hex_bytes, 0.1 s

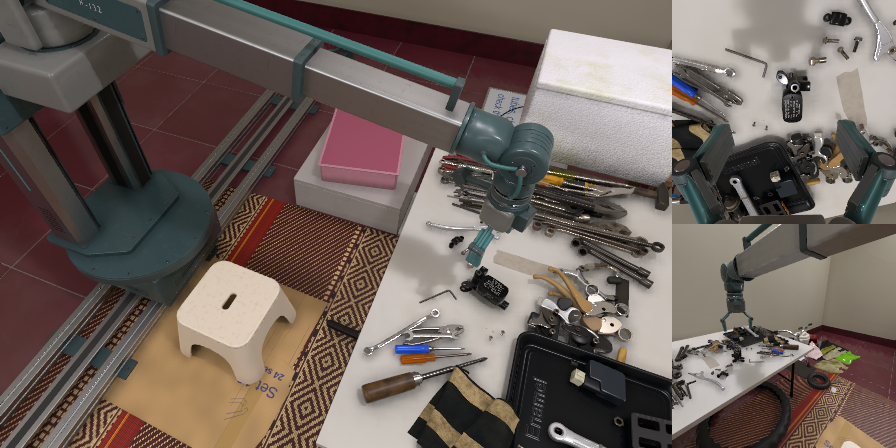R 279 689 524, 0 100 1, 70 0 72, 96. Camera 850, -1 77 64, 100 1 0

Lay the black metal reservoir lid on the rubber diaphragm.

done
